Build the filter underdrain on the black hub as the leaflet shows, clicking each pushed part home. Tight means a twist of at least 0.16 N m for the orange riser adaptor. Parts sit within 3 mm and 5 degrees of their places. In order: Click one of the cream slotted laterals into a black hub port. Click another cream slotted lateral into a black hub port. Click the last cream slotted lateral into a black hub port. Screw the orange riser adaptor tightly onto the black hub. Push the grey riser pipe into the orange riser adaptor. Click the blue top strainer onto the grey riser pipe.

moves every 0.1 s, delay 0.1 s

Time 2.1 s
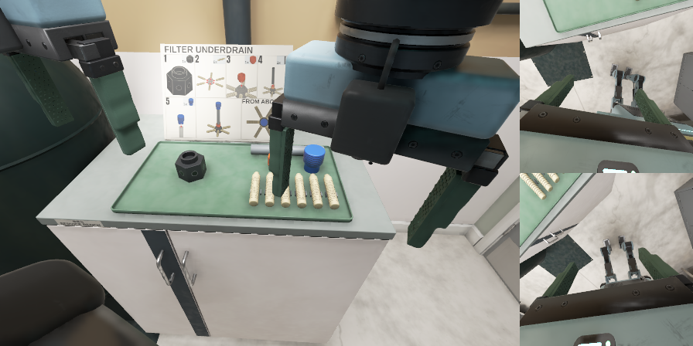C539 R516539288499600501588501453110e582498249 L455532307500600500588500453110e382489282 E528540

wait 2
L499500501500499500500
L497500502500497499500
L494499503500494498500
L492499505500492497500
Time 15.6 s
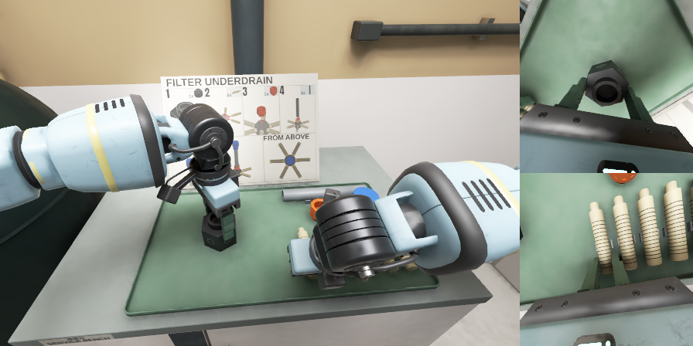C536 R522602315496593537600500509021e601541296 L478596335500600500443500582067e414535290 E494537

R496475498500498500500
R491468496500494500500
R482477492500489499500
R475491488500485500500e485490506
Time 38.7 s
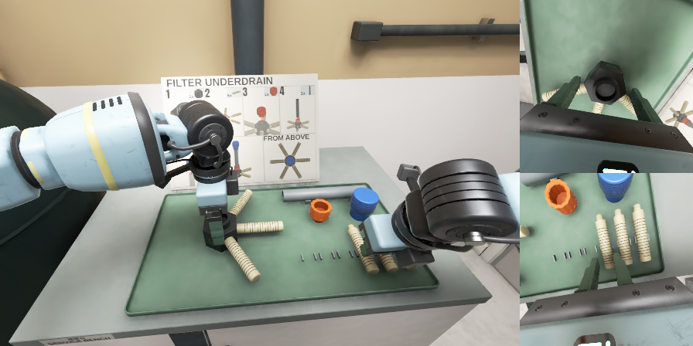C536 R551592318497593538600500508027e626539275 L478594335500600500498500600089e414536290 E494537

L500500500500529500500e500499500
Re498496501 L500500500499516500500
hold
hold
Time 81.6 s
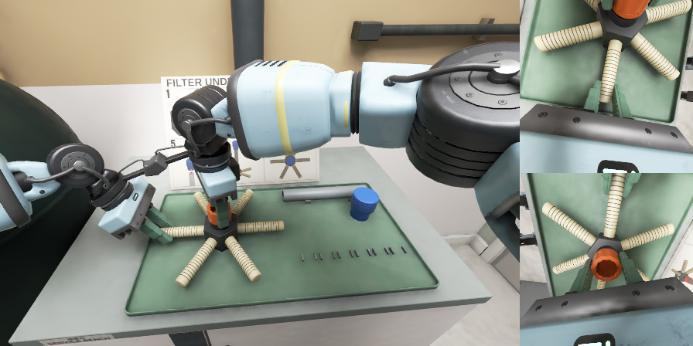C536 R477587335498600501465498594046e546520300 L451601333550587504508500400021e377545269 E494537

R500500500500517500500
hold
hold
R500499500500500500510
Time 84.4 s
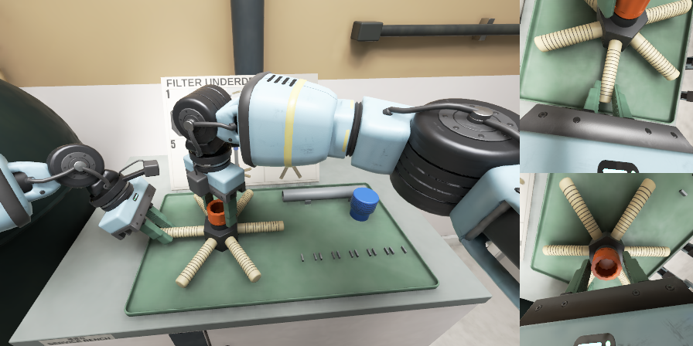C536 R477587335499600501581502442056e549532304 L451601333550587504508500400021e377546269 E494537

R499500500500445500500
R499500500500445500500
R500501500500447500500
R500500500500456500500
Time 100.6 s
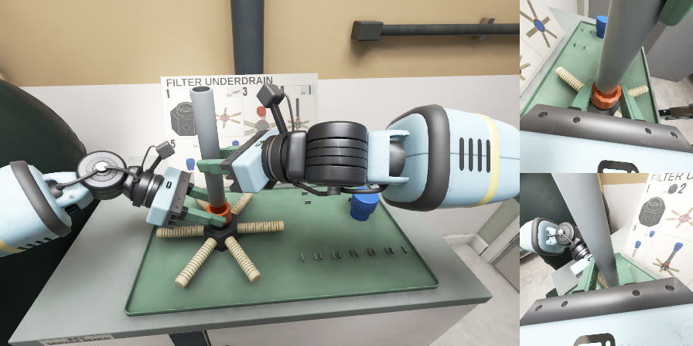C536 R475553336417532546548500588031e597538298 L481586335588547506508499400045e382558273 E494537

hold
R501502498
R501505496
R501505497
R500505499
R500506500
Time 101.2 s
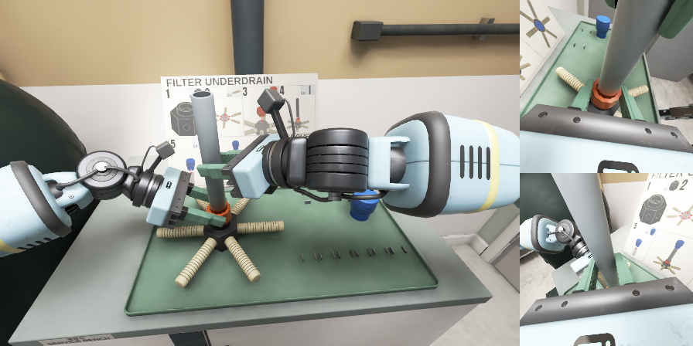C536 R475555335417532546548500588031e597540298 L481586335588547506508499400045e382558273 E494537

R500509500
R500513500
R500516500
R499516500
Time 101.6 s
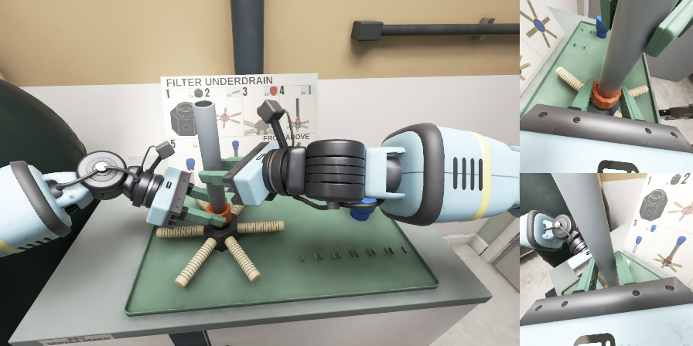C536 R475559335417532546548500588031e597544298 L481586335588547506508499400045e382558273 E494537

R499514500
R500519500
R500523501 L500500500
R499524502
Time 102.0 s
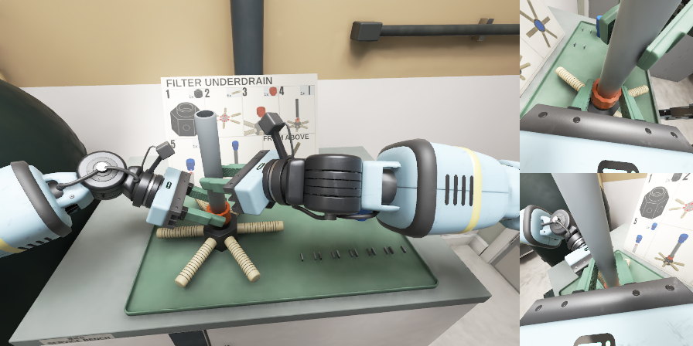C536 R475562335416529546548498588031e598548298 L481586335588547507508500400045e382558273 E494537

R499523501
R500518500e498496501
R500511500
R500505500
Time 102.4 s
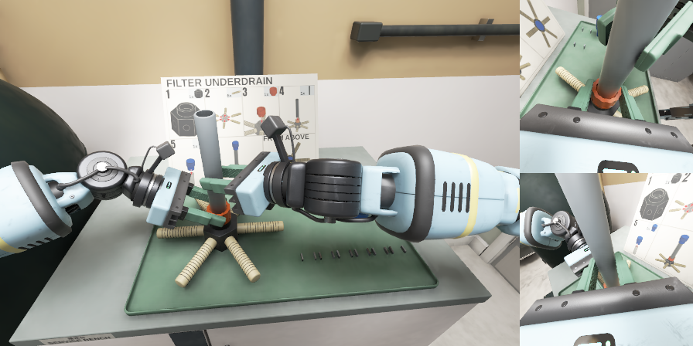C536 R475562336416527546548499588031e598549298 L481586335588547507508499400045e382559273 E494537

R500500499
R500499499
hold
R501498499
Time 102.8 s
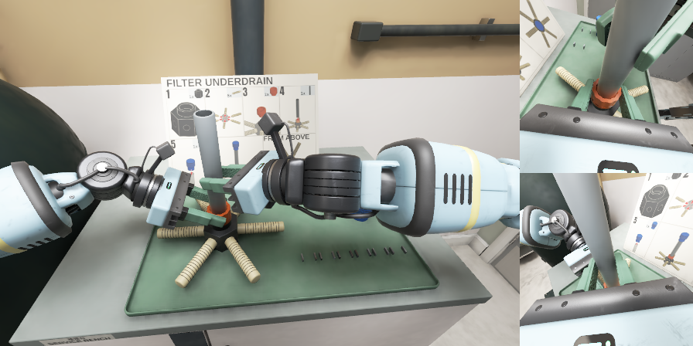C536 R475562335417531546548500588031e597546298 L481586335588547506507499400045e383558273 E494537

hold
hold
hold
R500499499500500499527
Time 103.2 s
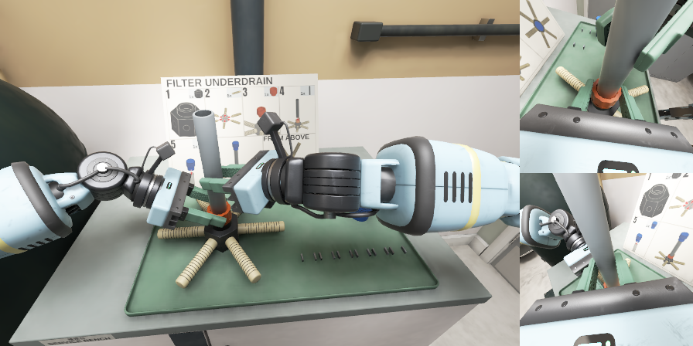C536 R475562335417531546548500588031e597546298 L481586335588546506508499400045e383559273 E494537

R501500499
hold
hold
R505499498
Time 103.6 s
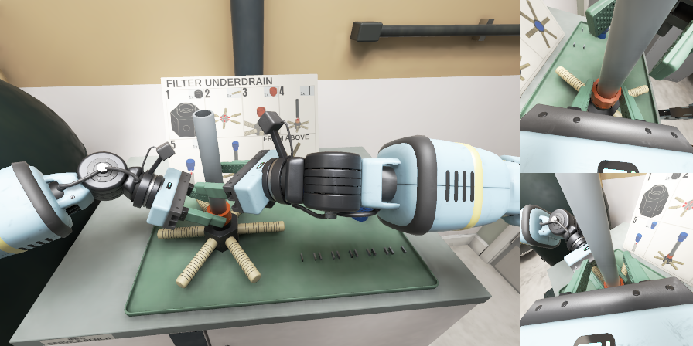C536 R475562335417532546548499588058e597546298 L481586335588547506508499400045e382559273 E494537

R512496494
R524492488
R536491486498502499518
R545499495495506496500
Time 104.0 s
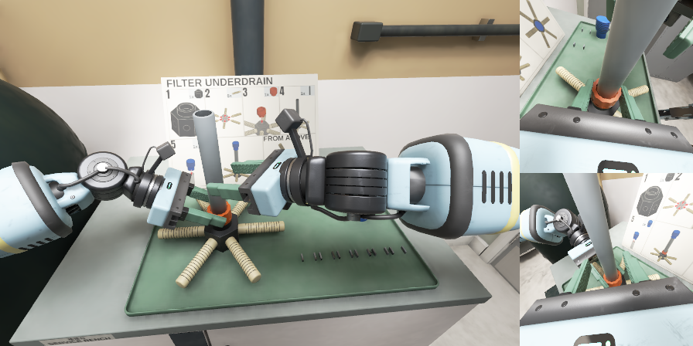C536 R483559331417532546549500587058e603544295 L481586335588547506508499400045e383559273 E494537

R550509507491510492500e530481477
R551515516489513491500e524482479
R551517519488514490500e520486482
R551519519487515489500e516490484 Le500500500
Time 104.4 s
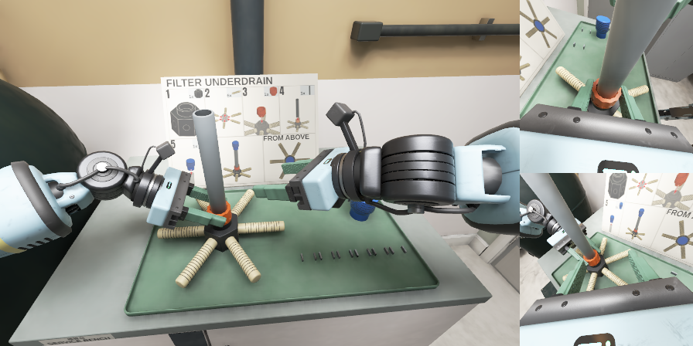C536 R505563335430548553563505578076e617537285 L481586335588547506508499400045e382558273 E494537

R551519519488515489500e512492486
R551518519488515490500
R551518518488515490500
R551518517488515489500
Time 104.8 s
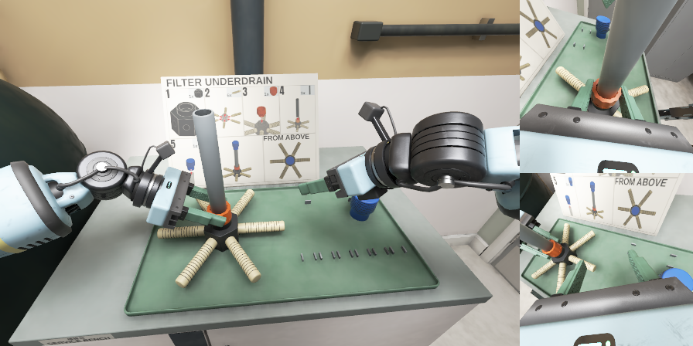C536 R528571343452567556580507560076e623534278 L481586335588547506508499400045e382558273 E494537

R551518517488515489500
R548516516489514490500e501497498
R543514514490513491500e499495500
R531510511492509493500
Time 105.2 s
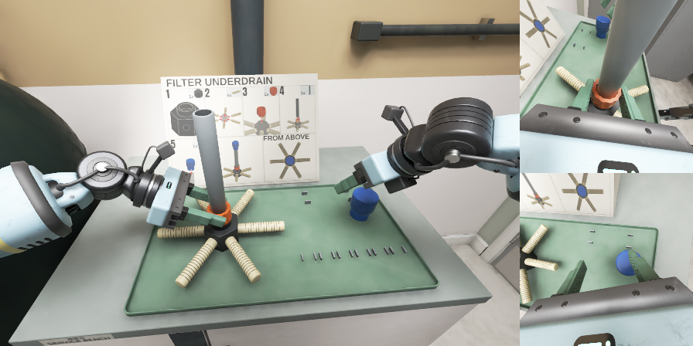C536 R550579351475582551591503540076e625533276 L481586335588547506508499400045e382559273 E494537

R519507507495506496500
R509503503498503498500
hold
hold
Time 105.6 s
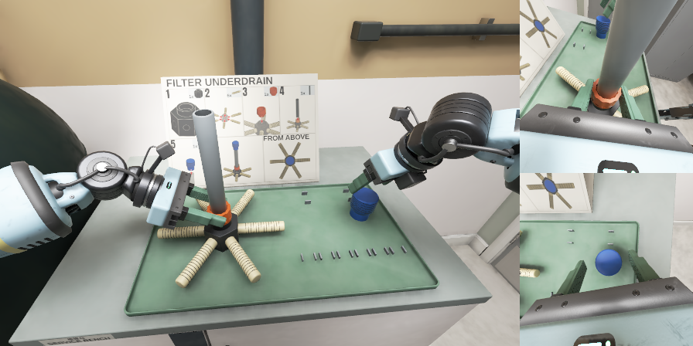C536 R558581353483587547594500533076e625533276 L481586335588547506508499400045e382559273 E494537

hold
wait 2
R499507500500500500496
R499514500
R499521500
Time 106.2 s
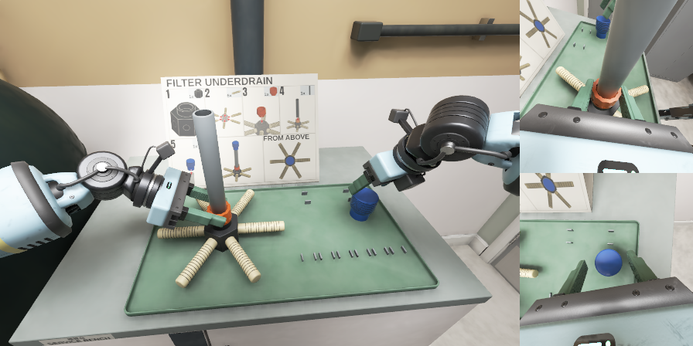C536 R558583353484587547594500533072e625533276 L481586335588547506508499400045e382559273 E494537

R500523500
R500521500
R500516500
R500509500
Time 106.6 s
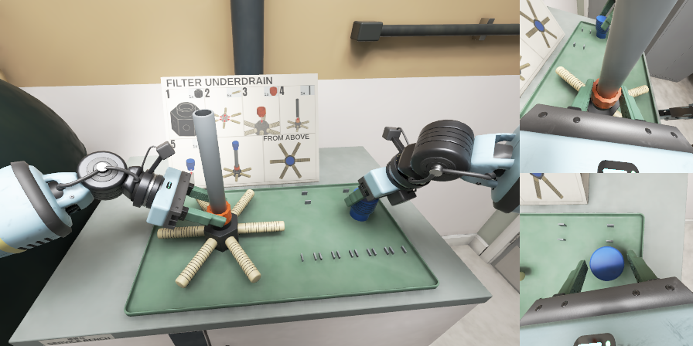C536 R557592353483587547594500533072e624537277 L481586335588547506508499400045e382559273 E494537

hold
hold
R500500500500500500474
hold
hold
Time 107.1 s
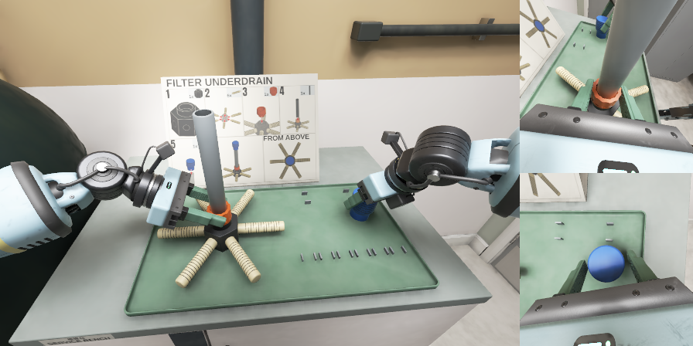C536 R558594353483587547594500533065e624537277 L481586335588547506508499400045e382559273 E494537

R499500500
hold
hold
hold
R500494500
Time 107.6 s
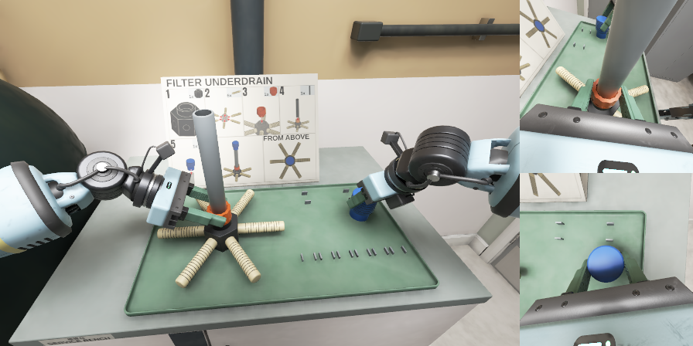C536 R557594353483587547594500533054e624537277 L481586335588547506508499400045e382559273 E494537

R499485500
R495472500500499500500e498486499
R489463498500497500500
R479459496500495500500
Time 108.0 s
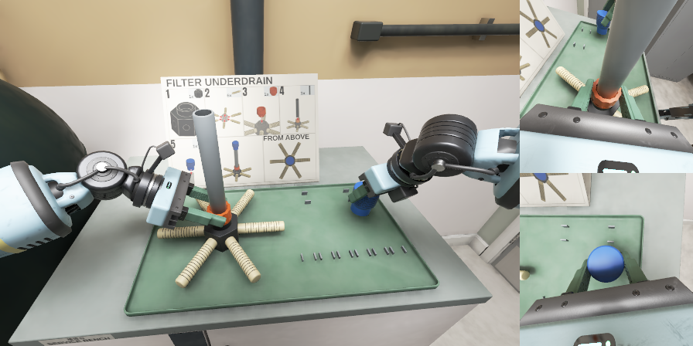C536 R557587353483587547594500534054e624534277 L481586335588547506508499400045e382558273 E494537

R471459495500493500500
R466461494500491500500
R464462493500490500500
R464462493500491500500e480478511
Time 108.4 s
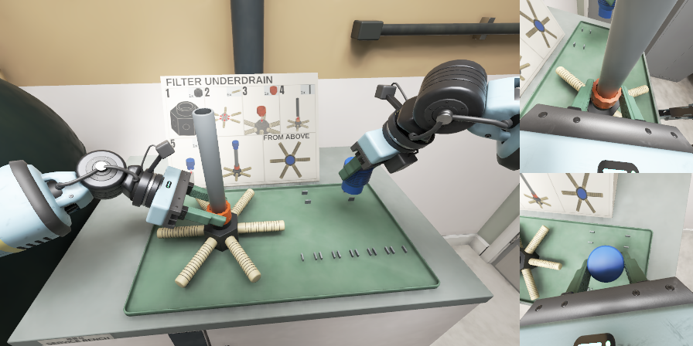C536 R545569351478587545590500543054e619527280 L481585335588547506508499400045e382558273 E494537

R464462493500491500500
R464462493500491500500
R465463493500491500500
R465462493500490500500
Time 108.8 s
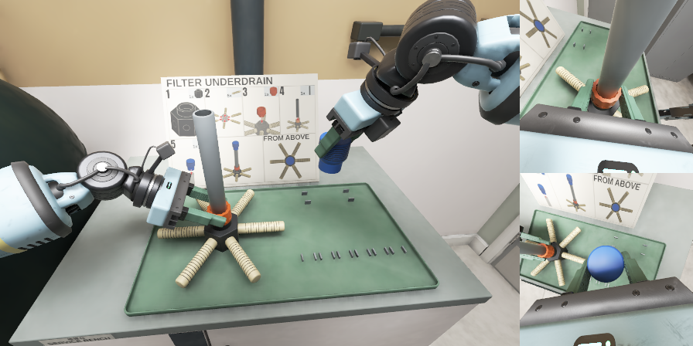C536 R529552347473587542583500556054e610518285 L481586335588547506508499400045e383559273 E494537

R464462493500490500500
R464462493500491500500e471479506
R464462493501491501500
R464462493501491501500
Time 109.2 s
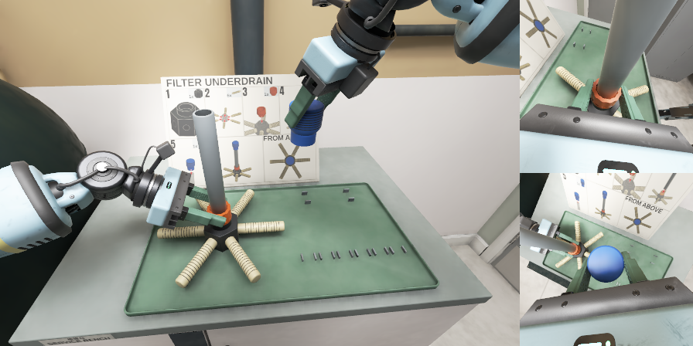C536 R513535344467587537574499567054e597510289 L481586335588547506508499400045e382558273 E494537

R465463493500491500500
R464468493500492500500
R463474493500494500500e463492506
R463485492500496500500e465496506
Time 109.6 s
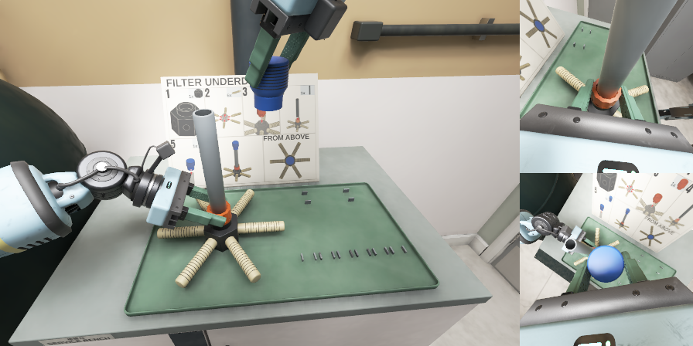C536 R498519340462587532564499577054e582502291 L481586335588547506508499400045e382558273 E494537

R463496493
R467501494
R472503495
R481505496
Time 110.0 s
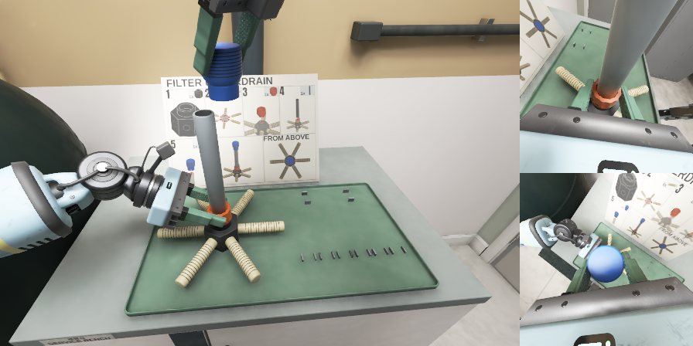C536 R482516337461587531561499579054e568501293 L481586335588547506508499400045e383559273 E494537

R488507497
R495504499
hold
hold
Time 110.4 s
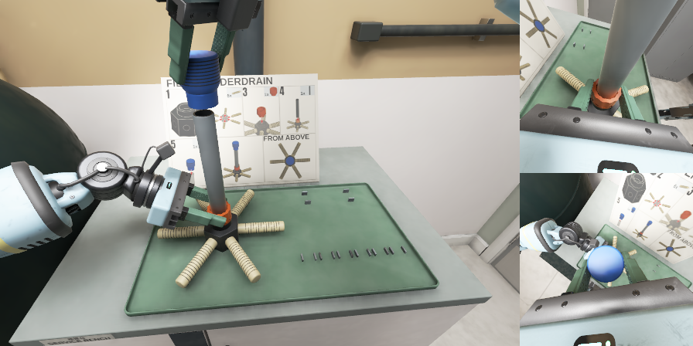C536 R476518336461587531561499579054e564501294 L481586335588547506508499400045e383559273 E494537

hold
hold
R499502500
R498503499
R498504498
